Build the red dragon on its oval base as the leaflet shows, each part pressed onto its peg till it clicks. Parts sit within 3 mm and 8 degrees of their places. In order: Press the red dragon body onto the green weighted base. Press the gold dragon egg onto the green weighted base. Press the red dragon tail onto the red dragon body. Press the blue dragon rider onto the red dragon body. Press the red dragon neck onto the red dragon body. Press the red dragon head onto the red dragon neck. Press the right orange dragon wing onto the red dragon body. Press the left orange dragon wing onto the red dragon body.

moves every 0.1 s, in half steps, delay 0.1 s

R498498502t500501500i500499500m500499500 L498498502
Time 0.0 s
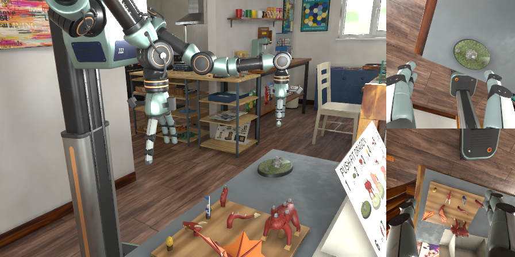C517 R475573439500600500529500596126t500425646i512574647m488574647e432450422 L585590561500600500471500404126t500575645i512426647m488426647e509533584

R498500496500508500500t500509500i500491500m500491500 L483500511
R501504488502522500500t500512500i500488500m500488500 L460504521500500502500
R506508474504540500500t500511500i500489500m500489500 L433510535500498504500
R509512463504554498500t500508499i500490499m500490499 L414512543502498506500
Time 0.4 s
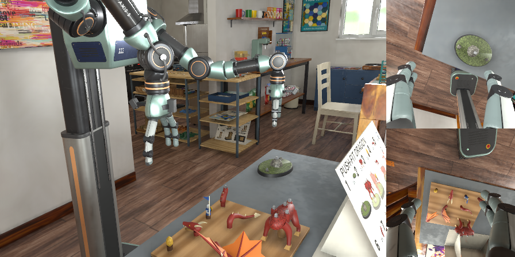C517 R476575436500600502544498590108t500437646i512562647m488562647e431452420 L578591564499600500471500404126t500575645i512426647m488426647e502542587

R508516454504562498500t500506500i500489500m500489500 L406514547500498502500
R506514454504562500500t500506500i500489500m500489500 L406512545498500494500
R506512456504558500500t500506500i500488500m500488500 L408510541497500488500
R506514450504562498500t500507500i500489500m500489500 L400512542495502488500
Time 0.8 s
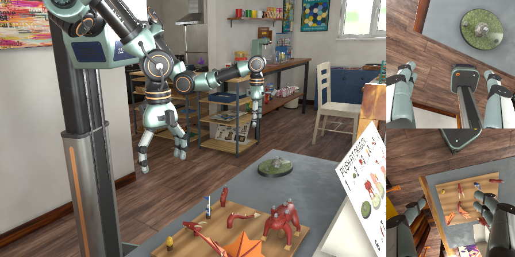C517 R478578426502600505579496561088t500444646i512549647m488549647e427458417 L558594574503600499472500404126t500575645i512426647m488426647e483558596

R505516444504568498500t500508500i500489500m500489500 L394514544495502488500
R501516440504570498500t500508500i500495500m500495500 L390514543497502492500
R499516438502570498500t500509500i500495500m500495500 L388512543
R497516436502570498500t500509500 L390512539500504502500
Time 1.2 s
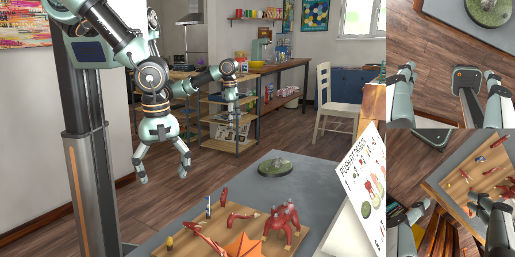C517 R479582413506600507599493513069t500454646i512540647m488540647e424464414 L535597583510599496470499404126t500575645i512426647m488426647e458567610

R495516433502570496500t500498500i500499500m500499500 L393512537502504504500
R494516431500568496500t500505499i500492499m500492499 L393512535502504506500
R492516429500570496500t500503500i500499500m500499500 L389512533500504506500
R488514425500572494500 L387512533501506508500
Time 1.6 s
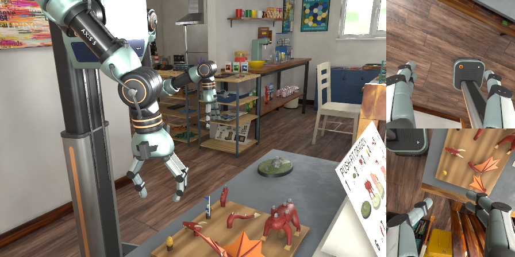C517 R478587397511599504591491461059t500459645i512535646m488535646e421469412 L511599590507600497467499405126t500575645i512426647m488426647e437565623

R484514424500570494500t500503500 L389512531501506512500
R482516420501570492500 L385512529503506514500
R482516422501568492500 L385512529505508516500
R483512434501558492500 L390512525506508521500
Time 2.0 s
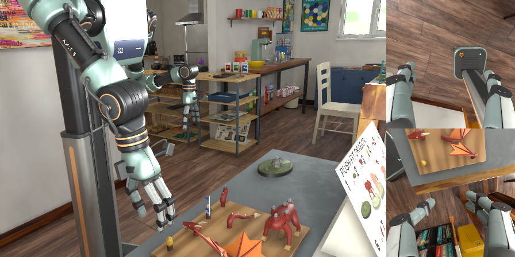C517 R474590380517599498559488421058t500461645i512537647m488537647e420474411 L487602597498600499463498407126t500575645i512426647m488426647e418557633

R484510447498546494500 L390514523506508525500
R491506467498528496500 L404512518506508523500
R495500486498514498500 L418510517506506521500
R498498496 L445506512505504516500
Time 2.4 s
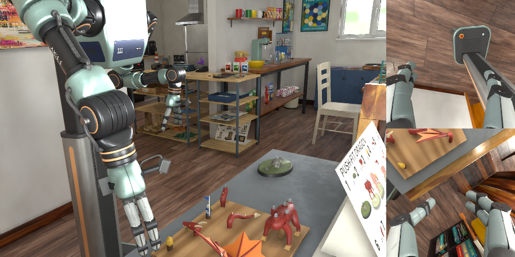C517 R472592371519598493538486408058t500462645i512537647m488537647e420476411 L465605601482598505458496409126t500575645i512426647m488426647e404551631

L471502508
R500498502500500500500 L488502505500502504500
hold
hold
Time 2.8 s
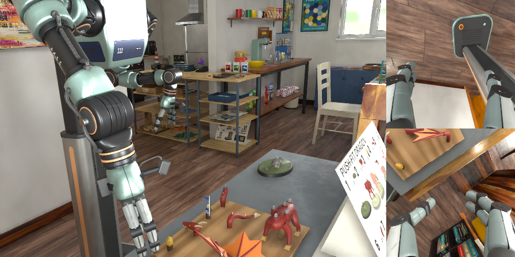C517 R472592371519598493537486408058t500462645i512537647m488537647e421476411 L461605601478597505457495410126t500575645i512426647m488426647e402550631

hold
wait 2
R498494506
L498498504
hold
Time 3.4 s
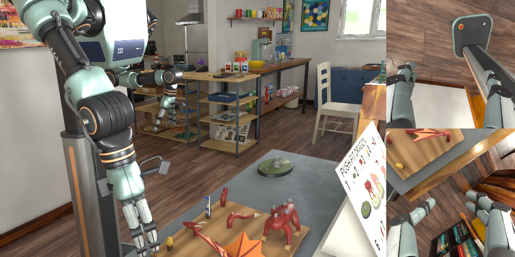C517 R472592372519598493537486408058t500462645i512537647m488537647e420476411 L461605601478597505457495410126t500575645i512426647m488426647e402550631

hold
hold
B500500503
B499500512
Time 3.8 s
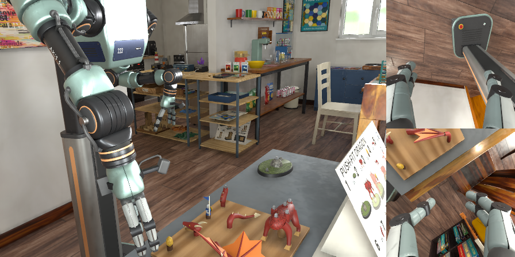C517 R473592372519598493538486408058t500462645i512537647m488537647e420476411 L461605602478597505457495410126t500575645i512426647m488426647e402550631

B499500526
B498500541
B498500553
R500496504 L500500504 B497500563
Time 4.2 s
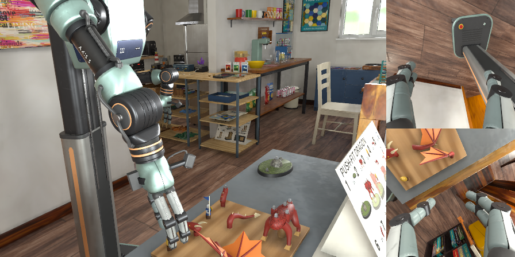C517 R492592380520598495548486413058t500462645i512537647m488537647e435476413 L454605607477597503468495406126t500575645i512426647m488426647e392550630

B497500570
B497500574
B497500572
B497501569
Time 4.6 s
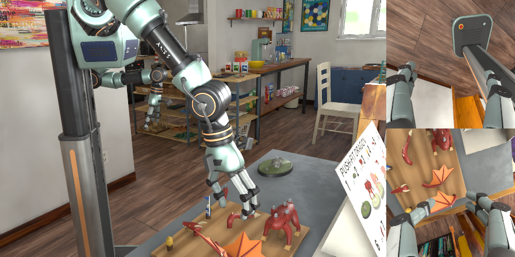C517 R525592402520598500565486425058t500462645i512537647m488537647e463476422 L440605616477597498489495401126t500575645i512426647m488426647e374550625

B498501563
B498500553
B498500542
B499500529
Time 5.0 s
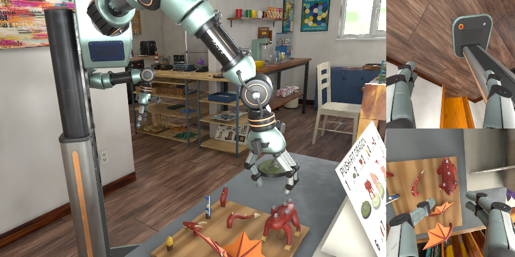C517 R547592423520598503576486437058t500462645i512537647m488537647e483476432 L428605620478597494505495400126t500575645i512426647m488426647e362550618

B500500514
hold
hold
R498520500 B500500500
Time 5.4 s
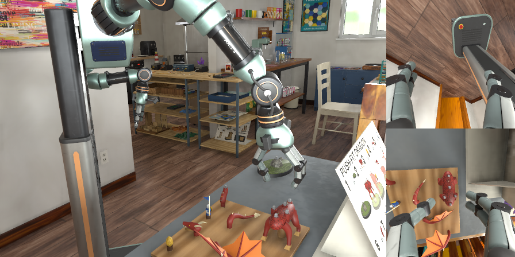C517 R550592426520598503578486439058t500462645i512537647m488537647e485476434 L427605621478597494507495400126t500575645i512426647m488426647e360550617

R498540500
R498538502
R500516502
hold
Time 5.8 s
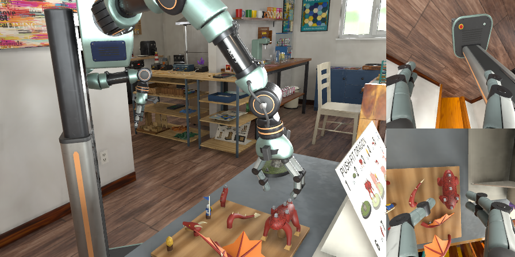C517 R551599426520598504578486439058t500462645i512537647m488537647e492479439 L427605621478597494507495400126t500575645i512426647m488426647e360550617

hold
hold
hold
R498500504
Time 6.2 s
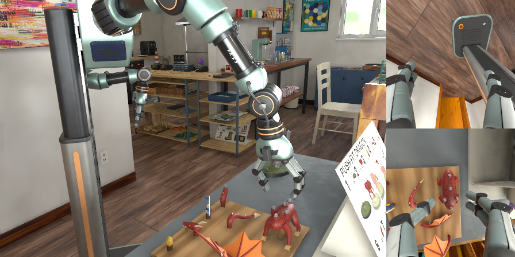C517 R550599426520598504578486439058t500462645i512537647m488537647e492479439 L426605621478597494507495400126t500575645i512426647m488426647e360550617

hold
hold
hold
R494480500
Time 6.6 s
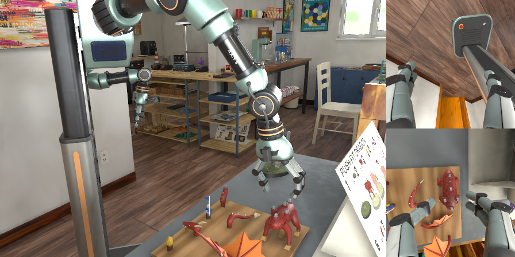C517 R550599426520598504578486439058t500462645i512537647m488537647e492479439 L427605621478597494507495400126t500575645i512426647m488426647e360550617

R490462499
R486452499
R486450499
R488456501
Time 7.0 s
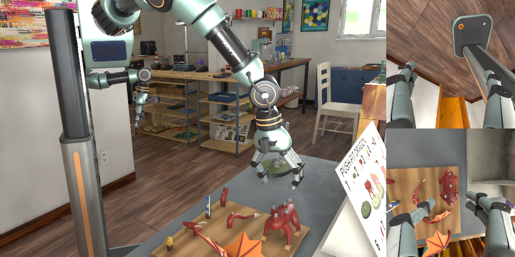C517 R548590426520598504578486439058t500462645i512537647m488537647e481476431 L427605621478597494507495400126t500575645i512426647m488426647e360549617

R492468501
R496478502
R498486502
hold
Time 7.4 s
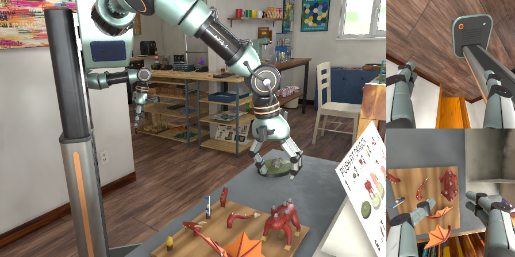C517 R548586426520598504578486439058t500462645i512537647m488537647e474478427 L427605621478597494507495400126t500575645i512426647m488426647e360550617

hold
hold
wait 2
R502518496
R506540495498502498500
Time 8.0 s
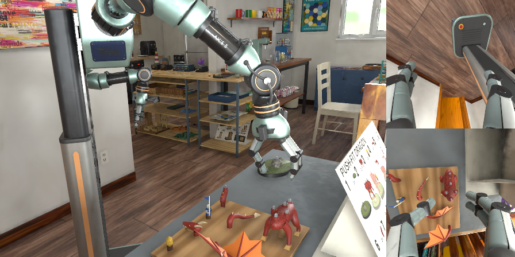C517 R548587425520598504578486439058t500462645i512537647m488537647e477477428 L426605620478597494507495400126t500575645i512426647m488426647e360550617

R512552501498500498500
R511556509
R507544509
hold
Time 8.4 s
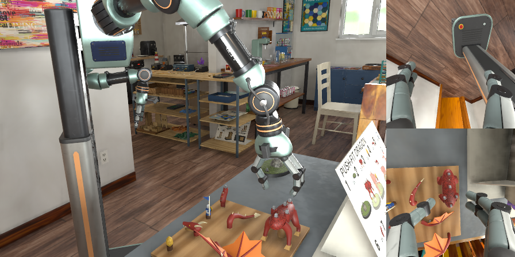C517 R550599426521598503578485439058t500462645i512537647m488537647e491479438 L427605621478597494507495400126t500575645i512426647m488426647e360550617

R496500502
hold
hold
hold
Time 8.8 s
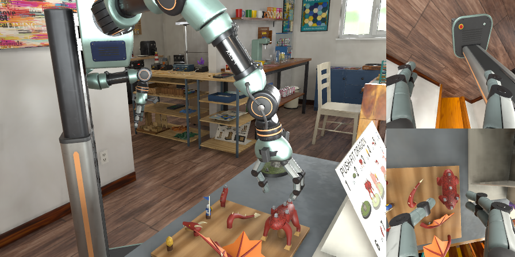C517 R550599426521598503578485439058t500462645i512537647m488537647e491479438 L426605620478597494507495400126t500575645i512426647m488426647e360549617

hold
hold
hold
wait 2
R494482502
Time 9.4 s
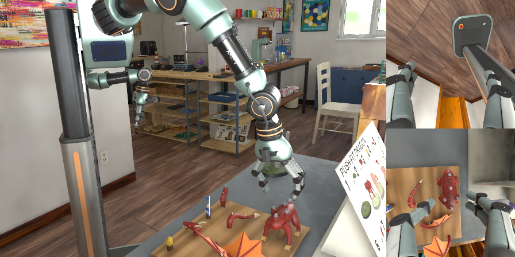C517 R550599426521598503578485439058t500462645i512537647m488537647e491479438 L427605621478597494507495400126t500575645i512426647m488426647e360550617

R490464501
R486452501
R486448499
R488456499
